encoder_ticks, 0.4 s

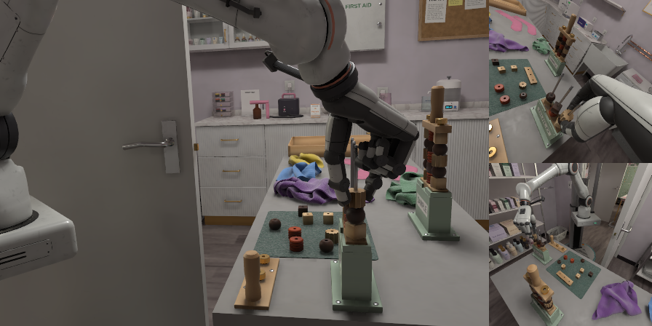R joints 62 34 80 26 58 -80, 499 -532 994, 4 13 -99, 96 -29 0, 13, tips 22 42 176, 22 90 178, 10 64 89, -15 61 79, -31 59 72. Torso joints 526. Base. Camera -71 -904 1187, 65 74 -20, 74 -67 -5
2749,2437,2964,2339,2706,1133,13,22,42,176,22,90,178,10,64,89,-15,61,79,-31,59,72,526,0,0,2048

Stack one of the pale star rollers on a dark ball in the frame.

2750,2427,2954,2323,2724,1143,16,22,40,176,22,92,178,9,63,89,-15,61,79,-30,58,73,526,0,0,2048
